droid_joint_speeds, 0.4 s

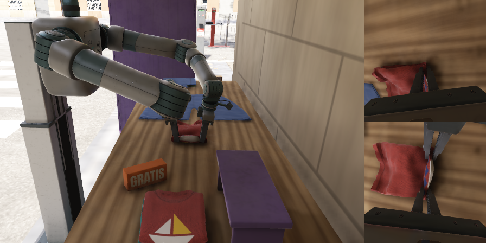R joints 74 20 -103 119 -124 75 106, 467 18 21, 16 17 -97, -1 -98 -18, 11. L joints 82 8 -106 79 89 -84 -108, 586 16 22, -14 17 -98, -1 -98 -17, 11. Torso joints 739. Base. Camera 527 -1159 593, -3 92 -38, 100 3 1

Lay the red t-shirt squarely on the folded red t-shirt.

[0.00, -0.02, 0.01, -0.02, 0.02, 0.00, 0.00, 0.94, 0.00, 0.02, 0.00, 0.01, 0.00, -0.01, -0.01, 0.94, 0.000, 0.000, 0.000, 0.000]
